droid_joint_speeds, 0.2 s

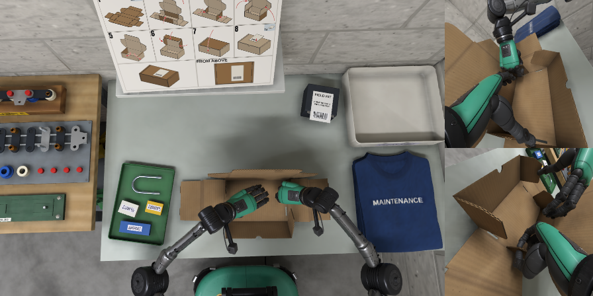R joints 71 38 -47 95 77 -84 -48, 573 -126 33, 21 -16 -96, 6 99 -15, 0, tips 15 35 107, 20 50 106, 7 45 59, -10 43 56, -22 42 51. L joints 67 31 -40 106 72 -81 -11, 529 28 90, 4 -9 -99, -41 91 -10, 96, tips 14 26 115, 21 -120 115, 4 -121 116, -13 -121 113, -28 -117 92. Torso joints 155. Base. Camera 510 113 1211, 20 -1 -98, -3 -100 0

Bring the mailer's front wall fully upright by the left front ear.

[0.00, 0.00, 0.00, 0.00, 0.00, 0.00, 0.00, 1.00, 0.003, 0.005, -0.002, 0.000, 0.000, 0.000, 0.000, 0.000, 0.000, 0.000, 0.000, 0.000, 0.000, 0.000, 0.000, -0.23, 0.27, 0.45, 0.15, 0.64, 0.07, -0.58, 0.00, 0.005, -0.001, -0.001, 0.000, 0.000, 0.000, 0.000, 0.000, 0.000, 0.000, 0.000, 0.000, 0.000, 0.000, 0.000, 0.000, 0.000, 0.000, 0.00]
